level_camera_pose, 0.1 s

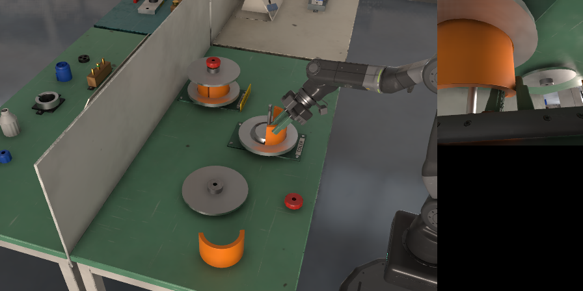R 178 934 1161, -67 71 -21, 30 1 -95, 15. Base. Camera 1033, 0 66 76, 100 0 0
R545734540433571479530501405015 B500500500

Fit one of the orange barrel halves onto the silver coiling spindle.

R544734540433571478530500405032
